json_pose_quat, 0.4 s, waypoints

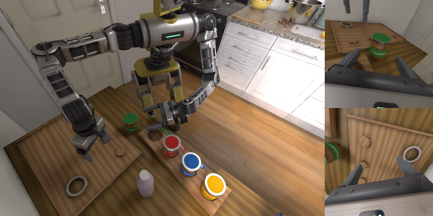R 406 -451 116, 0 0 -100, 75 -66 0, 98. L 327 -220 74, -23 -94 -26, -97 24 1, 101. Base. Camera 752 -356 674, -58 29 -76, 41 91 4
{"right": {"position": [0.406, -0.451, 0.116], "rotation": [0.001, 0.911, 0.413, 0.002], "gripper": 0.098}, "left": {"position": [0.327, -0.220, 0.074], "rotation": [0.478, 0.493, -0.624, 0.373], "gripper": 0.101}, "base": [0.000, 0.000, 0.000]}

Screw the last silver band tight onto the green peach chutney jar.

{"right": {"position": [0.430, -0.485, 0.097], "rotation": [0.000, 0.800, 0.601, 0.001]}, "left": {"position": [0.313, -0.281, 0.061]}}
